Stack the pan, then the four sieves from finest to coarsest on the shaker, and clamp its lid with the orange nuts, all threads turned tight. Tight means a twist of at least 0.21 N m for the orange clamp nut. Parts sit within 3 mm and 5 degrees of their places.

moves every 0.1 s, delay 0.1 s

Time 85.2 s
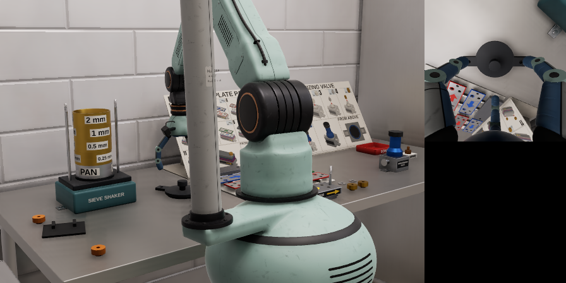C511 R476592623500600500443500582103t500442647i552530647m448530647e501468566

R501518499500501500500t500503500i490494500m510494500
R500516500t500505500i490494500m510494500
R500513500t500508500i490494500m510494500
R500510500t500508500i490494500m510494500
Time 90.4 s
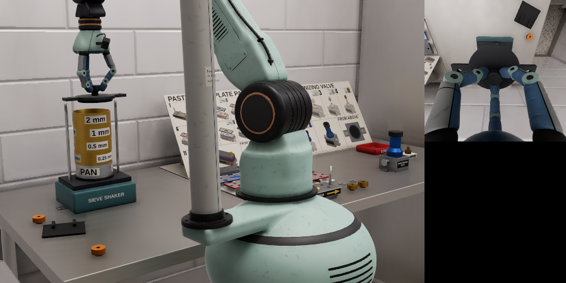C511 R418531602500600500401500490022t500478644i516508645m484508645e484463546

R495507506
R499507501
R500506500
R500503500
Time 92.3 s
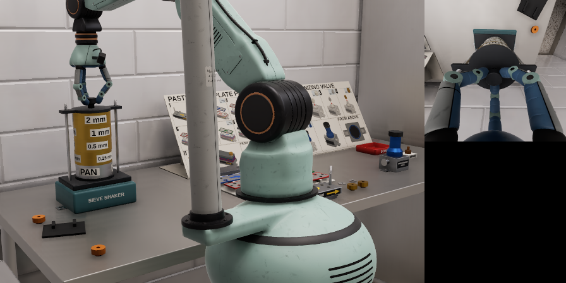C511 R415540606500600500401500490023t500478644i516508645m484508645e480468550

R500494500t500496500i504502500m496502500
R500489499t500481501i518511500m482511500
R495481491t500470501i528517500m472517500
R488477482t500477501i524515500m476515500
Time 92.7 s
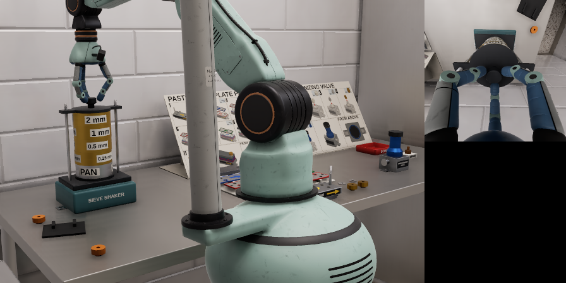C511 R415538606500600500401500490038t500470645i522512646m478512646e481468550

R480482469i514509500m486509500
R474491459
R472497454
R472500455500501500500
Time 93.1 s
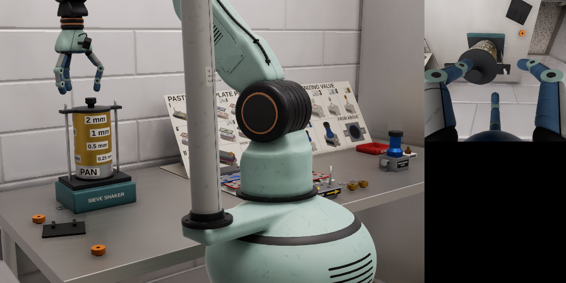C511 R407531594500600500401500490089t500447646i545526646m455526646e478466544

R472505455
R474512458
R482528470
R489544483
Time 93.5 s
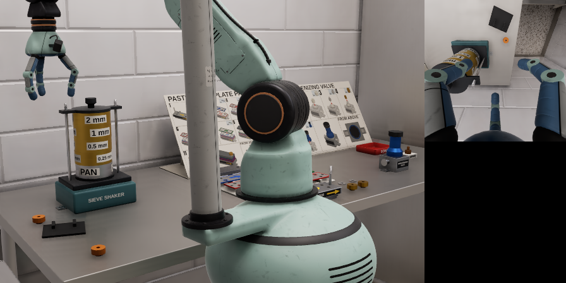C511 R395533575500600501400500491090t500447646i546527646m454526646e473466537

R494553490
R495553492
R495553492500501500500
R495552492
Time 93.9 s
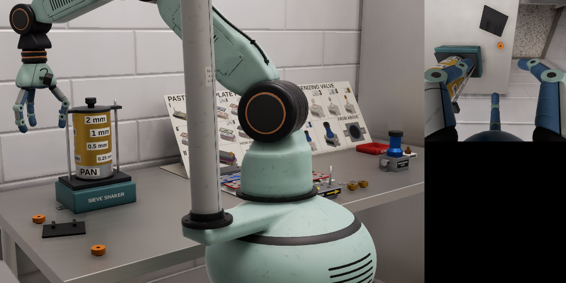C511 R391554569500600500400500491090t500447646i546527646m454527646e468470536

R496553492
R496551492
R496542493
R497530495
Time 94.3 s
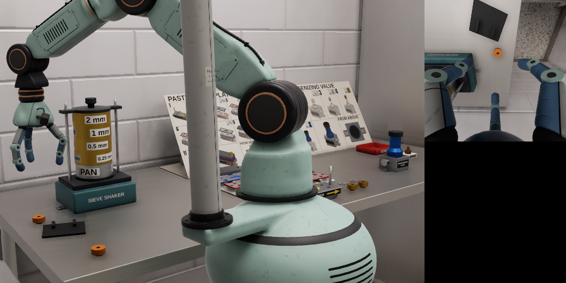C511 R389576566500600500400501492090t500447646i546527646m454527646e462477537

R499515497
hold
hold
hold
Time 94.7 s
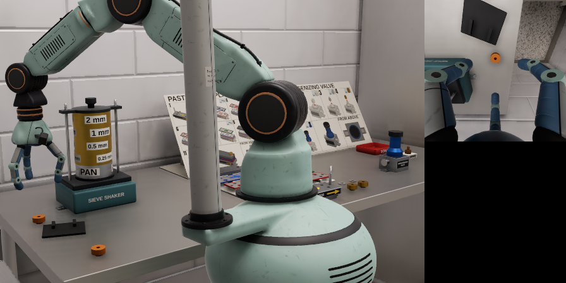C511 R388585564500600500400500492090t500447646i546527646m454527646e459480537

R500517500t500507500i495497500m505497500
R500535500t500513500i489494500m511494500
R500542500t500512500
R500538500t500512500i490494500m510494500
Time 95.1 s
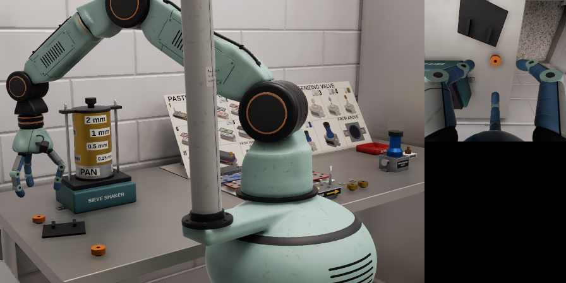C511 R388592564500600500400500492079t500453646i542524647m458524646e457484538

R501533500t500511500i490494500m510494500
R501526500t500511500i490494500m510494500
R500518500t500511500i490494500m510494500
R500511500t500511500i490494500m510494500
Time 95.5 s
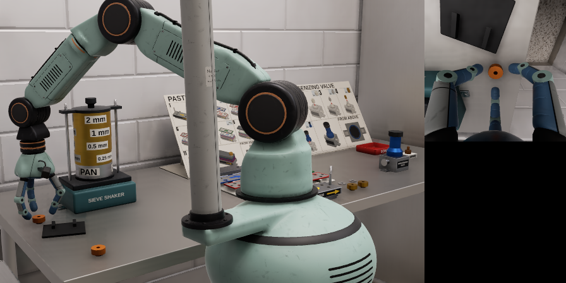C511 R388606564500600500400500492050t500468646i529517647m471517646e453491540

R500505500t500511500i490494500m510494500
Rt500503499i495497498m505497498
R500500500t500514494i482489491m518490491
Rt500525486i469482479m530483479
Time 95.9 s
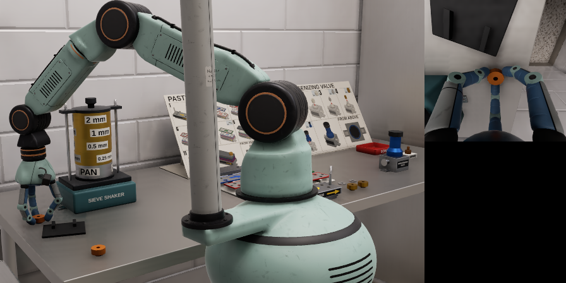C511 R388609564500600500400500492028t500479646i520511647m481511647e452493540

Rt500531480i463479470m536479471
Ri465479471
Rt500530481
hold
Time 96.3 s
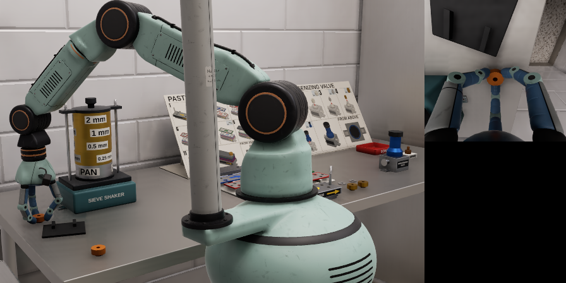C511 R388609564500600500400500492022t500482645i516511645m484510645e452493540

R500498500
R500492500
R500483500500499500500
R500469500499494500500
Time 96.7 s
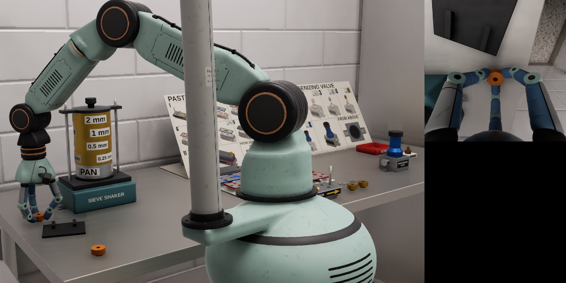C511 R388608564500600500400500492022t500482645i517511645m484511645e452492540

R500457500499487500500i466478472m533478473
R500452500500476500500
R500449500500466500500
R500449500500462500500
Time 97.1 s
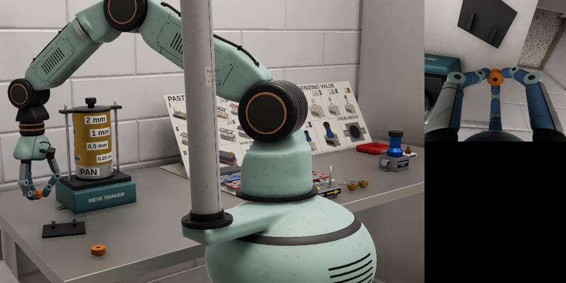C511 R388591564500600500404500471022t500482645i517511645m483510645e457483538

R499448500500461500500
R499449501499461499500
R500449503499460499500
R503452508500461500500
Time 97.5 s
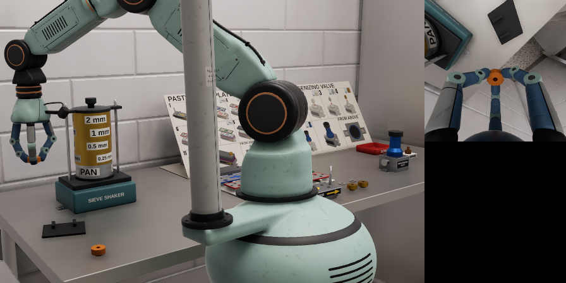C511 R388568564500600500436500423022t500482645i517511645m483510645e464474536

R505451515500460500500
R508455523499461500500
R510461529499461500500
R512463533500461500500i467477472m533477473
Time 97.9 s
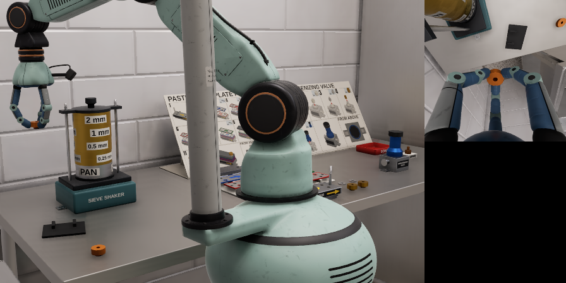C511 R390548570500600500489500401022t500482645i516511645m483510645e469470536

R512465534500461500500
R513469537500460500500
R514477539500464500500
R513485535500477500500
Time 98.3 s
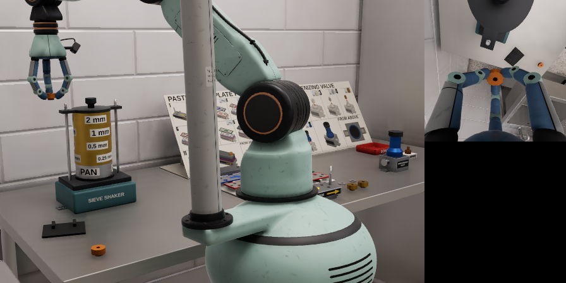C511 R396532585500600500546500411022t500481645i517510645m483510645e471470542

R510493526500490500500
R505498513
hold
R500500500
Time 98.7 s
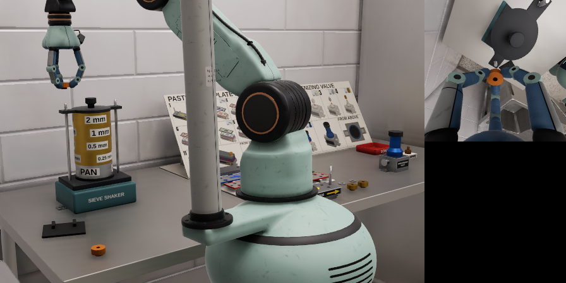C511 R401528597500600500565500424022t500481645i517510645m483510645e472473548

hold
R500501500
R500507500
R500514499
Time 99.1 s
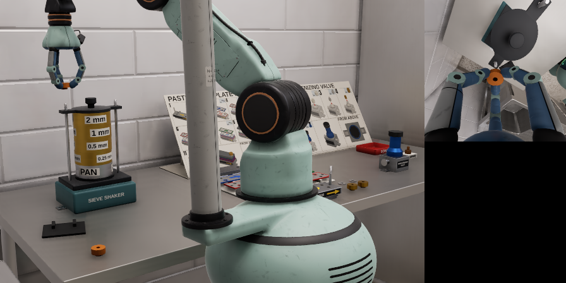C511 R401529597500600500564500423022t500481645i517510645m483510645e472473548

R500517499
R500517499
R500514499
R501510500
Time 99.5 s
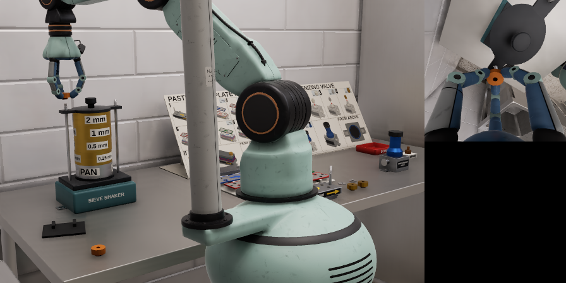C511 R401536596500600500564500423022t500481645i517510645m483510645e472472547

R500507500
R500506500
hold
hold
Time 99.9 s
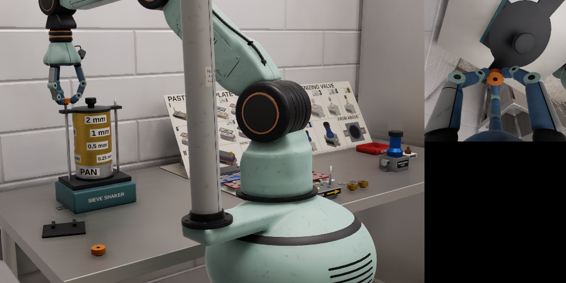C511 R401539596500600500564500423022t500481645i517510645m483510645e472472547

R500500500i467476472m532477473
hold
hold
R500503500
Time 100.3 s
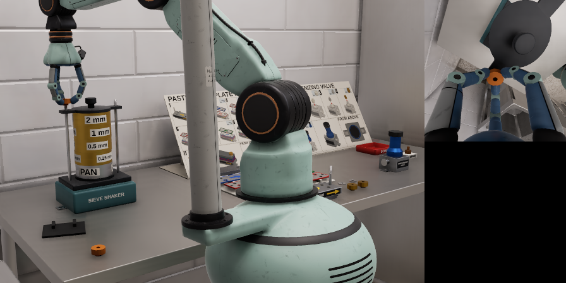C511 R401539596500600500564500423022t500481645i517510645m483510645e472472547

R500505500
R500506500
R500505500500504500500
R500503500500523500500
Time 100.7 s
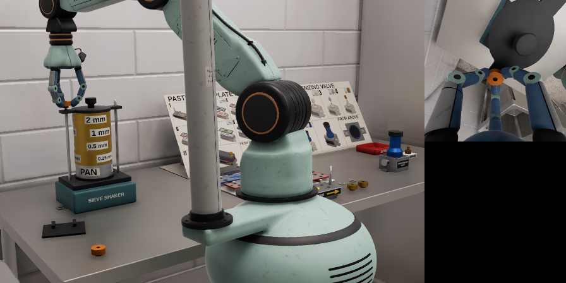C511 R401541596500600500564500423022t500481645i517510645m484510645e472472548

R500501500500544500500
R500502500500553500500t500530481m531476474
R500502499500556499500
R500501499500555499500
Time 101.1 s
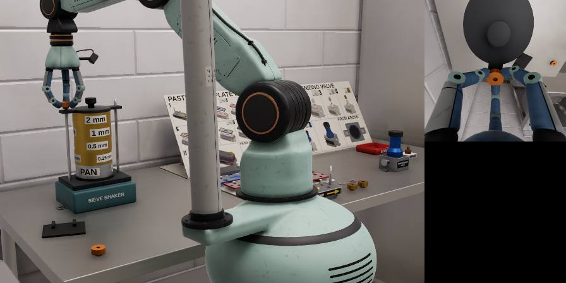C511 R401541596499600500506500400022t500481645i517510645m483510645e473472547

R499502499500556499500
R499502499500556500500
R499501499500556500500i468477473
R499502499500556500500
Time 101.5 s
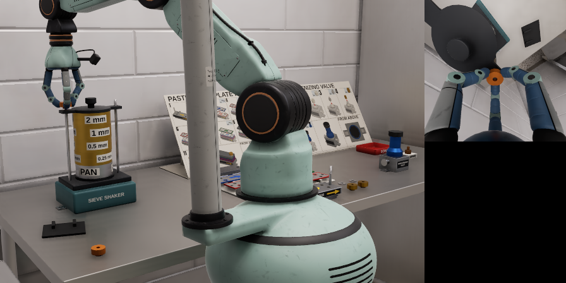C511 R401541596500600501430500428022t500481645i517509645m483509645e472472547

R499502499500556500500
R499501499500556500500
R499502499500555500500
R498502499500555500500
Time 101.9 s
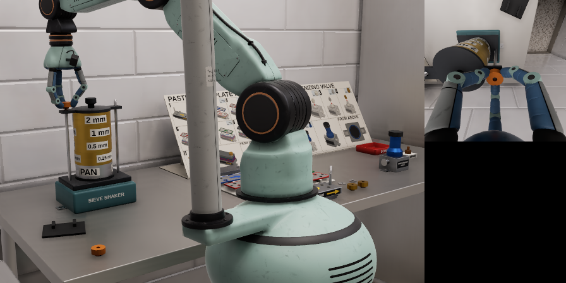C511 R401541596500600501400500503022t500481645i517509645m483509645e472472547

R498501499500556500500
R498502499500555500500
R498502499500556500500
R498502499500556500500
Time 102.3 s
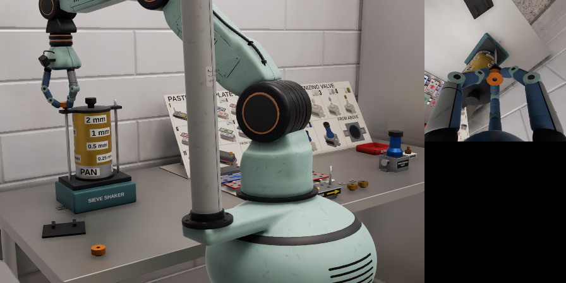C511 R401541596500600500435500576022t500481645i517509645m483509645e472473548

R498502499500556500500
R498502499501556500500
R498502499501555500500
R498502500500555500500
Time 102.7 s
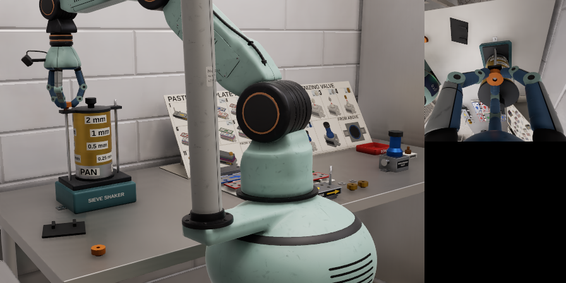C511 R401541596500600500513500599022t500481645i516510645m483509645e472473548

R498502500500556500500
R498502500501555499500
R498502500501556499500
R498502500500555500500
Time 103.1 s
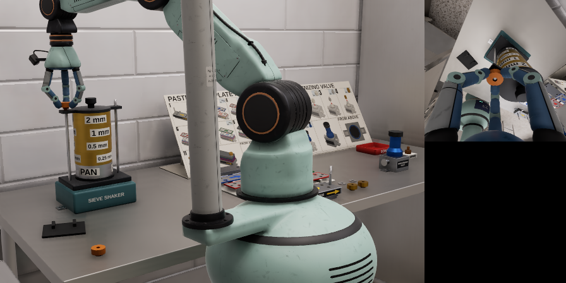C511 R401541596500600500582500558022t500481645i516510645m483510645e472473548

R498502500500555500500
R498502500501555499500
R499502500501552499500
R499502500500533500500
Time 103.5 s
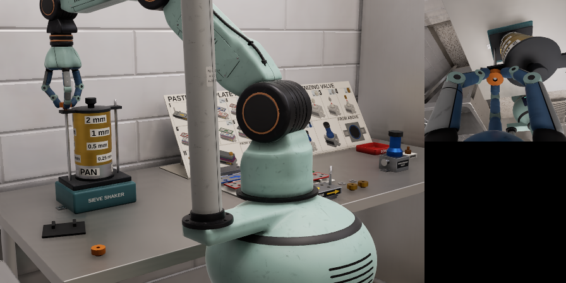C511 R401541596500600500598500479022t500481645i517510645m483510645e472473548

hold
Rt500531480i469477474m531476474
R498502500500500499500
hold
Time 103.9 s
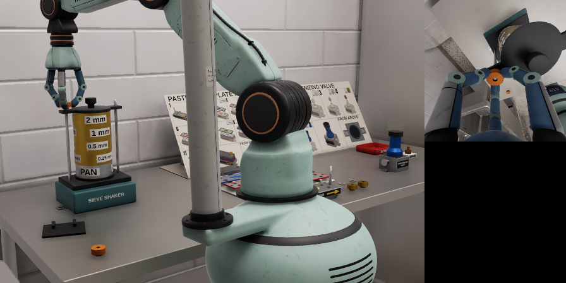C511 R401541596499600500592500461022t500481645i517510645m483510645e472472548

hold
R499502500500498500500t500524486i475482482m525482482
R499502500500496500500t500509496i491493495m509493495
R499502500500496500500t500499500i501500500m499500500
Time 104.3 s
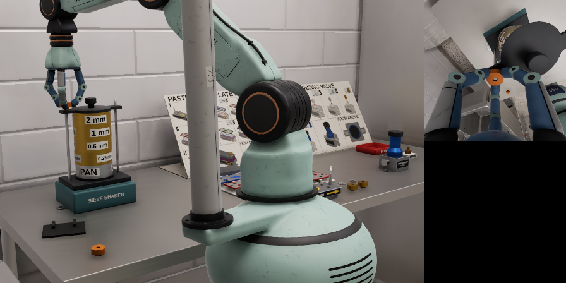C511 R401541596500600500592500462023t500481645i517510645m483510645e472473548

R499502500500492500500t500497500i502501500m498501500
R499502500500474500500t500497500i503501500m498501500
R499501500499455500500t500498500i502500500
R500500500499446500500m499501500
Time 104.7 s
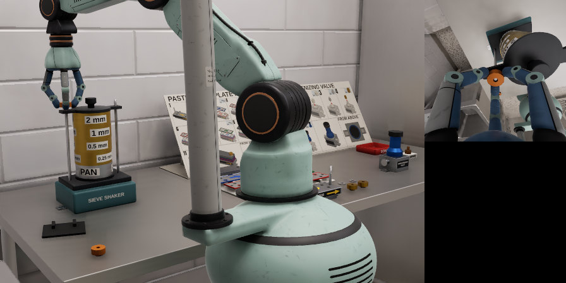C511 R401542596500600500599500488029t500478645i520512646m480511645e472472548

R500500500500444500500t500498500i501500500m498501500
R500500500500444501500i501501500m498501500
R500499500499444501500t500498501i502501501
R500499500499445500500t500498501m499501501
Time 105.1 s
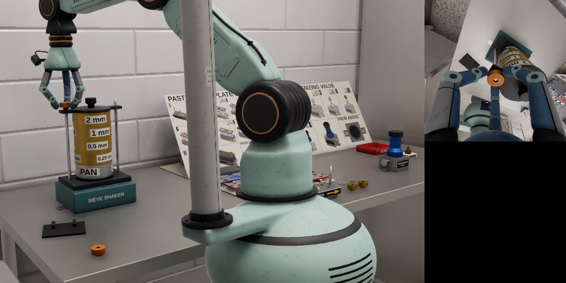C511 R401542596500600500575500566033t500476645i521512646m478512646e472473548

R500500500500445500500t500498501i502501501m499501501
R500500500500445501500
R500500500499443501500
R500500500499443500500
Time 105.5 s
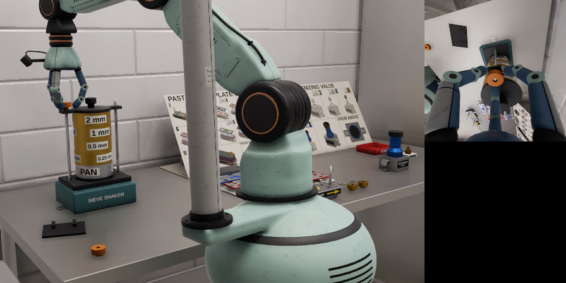C511 R401541596500600500502500600036t500474646i523513647m477513646e472472547

R500500500500445500500
R500500500500444500500t500499500
R500500500499444500500
R500500500499444500500
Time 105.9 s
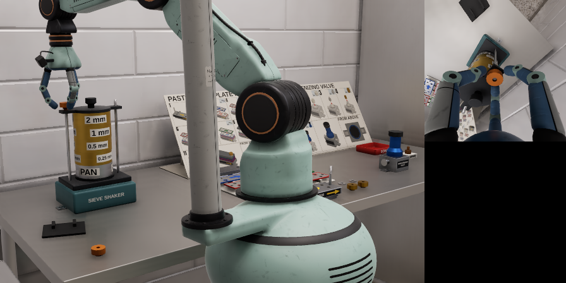C511 R401541596500600500428500569037t500473646i523513647m477513647e472473547

R500500500499443501500
R500500500500444501500
R500500500500444500500
R500499500500444500500
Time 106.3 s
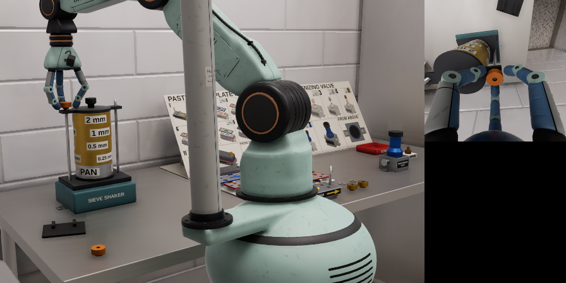C511 R401541596500600500400500492037t500473646i523513647m477513647e472473548

R500500500499443500500
R500500500499444501500
R500500500500444501500
R500499500500444500500
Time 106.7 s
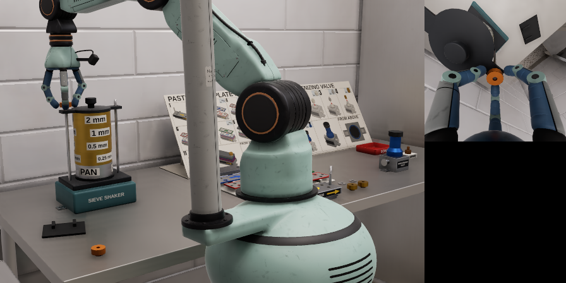C511 R401541596500600500439499421037t500473646i523513647m477513647e472473548

R500499500500443500500
R500500500499444500500
R500500500499444501500
R500500500500444501500
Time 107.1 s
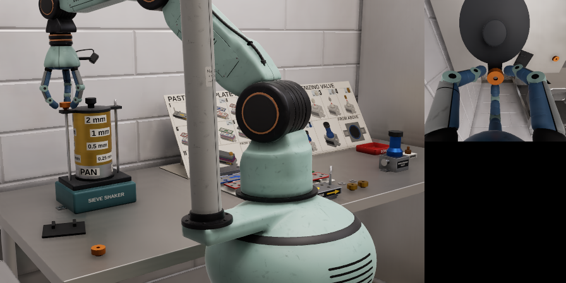C511 R401541596500600500519500402037t500473646i523513647m477513647e472473548

R501500500500448500500
R500500500500468500500
hold
R500500500500498500500
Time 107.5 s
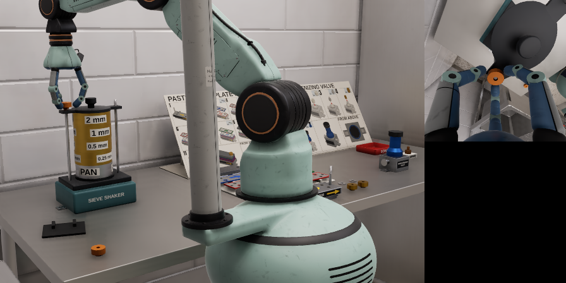C511 R401541596500600500571500429037t500473646i523513647m477513647e472473548

hold
hold
R500500500500502500500t500504500i496497500m504498500
R500500500500504500500
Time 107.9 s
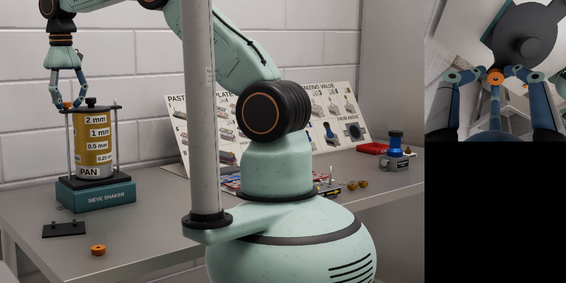C511 R401541596500600500571500430037t500473646i523513647m477513647e472473548

R500500500500504500500t500504500i495497500m504498500
R500500500500503500500t500504500i495498500m504498500
R500500500500503500500t500504500i499500500m504498500
R500500500500507500500t500499500i498499499m501499500
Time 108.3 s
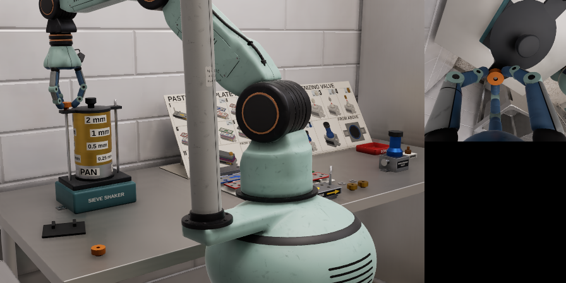C511 R401541596500600500567500426027t500478646i519511647m481511647e472473548

R500500499500525500500t500511495i483490491m515491492
R500500500500545500500t500521489i471484481m526484482
R500500500501554500500t500519491i473487484m523486485
R499500500501555500500t500521488i470487480m527484481
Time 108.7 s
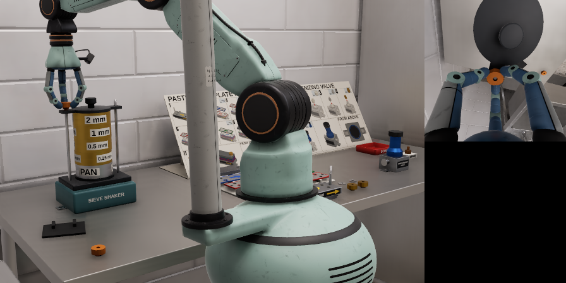C511 R401541596500600500527500404023t500480646i518508646m484510646e472473548

R499499500500556500500t500524486i467485476m530481477
R499499500500555499500t500527484i463483472m532479473
R499499500500556499500t500529482i461482468m535478469
R499499499501557500500
